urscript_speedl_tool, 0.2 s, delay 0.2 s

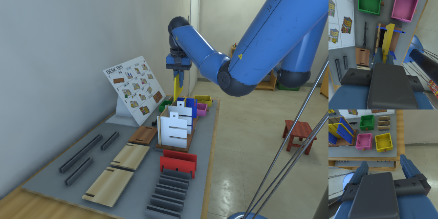R 384 268 991, -76 64 10, 13 -1 99, 94. L 55 230 765, 1 98 19, 95 4 -30, 10. Base. Camera 1267, -1 42 91, 100 4 0

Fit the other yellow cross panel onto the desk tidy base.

speedl(in_tool([0.000, 0.000, 0.000, 0.00, 0.00, 0.00]), a=5) # right
rq_move(0) # right
speedl(in_tool([-0.020, 0.088, 0.052, -0.04, -0.01, 0.02]), a=5) # left
rq_move(255) # left
set_base([0.000, 0.000, 0.00])
